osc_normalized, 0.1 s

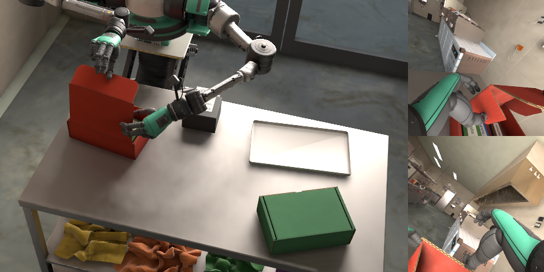R 568 32 310, 79 4 -62, 62 1 79, 78, tips 15 -4 121, 24 89 125, 6 89 125, -9 40 66, -21 40 60. L 603 114 160, -13 -89 -43, -99 14 1, 50, tips 15 -9 124, 25 -72 125, 7 -75 125, -10 -41 60, -22 -40 55. Base. Camera 1796 602 1474, -67 -14 -73, -25 97 5

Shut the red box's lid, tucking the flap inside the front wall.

[-0.002, 0.000, -0.005, 0.000, 0.000, 0.000, -0.62, 0.000, 0.011, 0.003, 0.000, 0.000, 0.000, 0.000, 0.000, 0.000, 0.000, 0.000, 0.000, 0.000, 0.000, 0.000, 0.005, 0.055, -0.003, 0.000, 0.000, 0.000, -0.36, 0.001, -0.016, 0.006, 0.000, 0.000, 0.000, 0.000, 0.000, 0.000, 0.006, 0.008, 0.009, 0.000, 0.000, 0.000, 0.000, 0.000, 0.000]
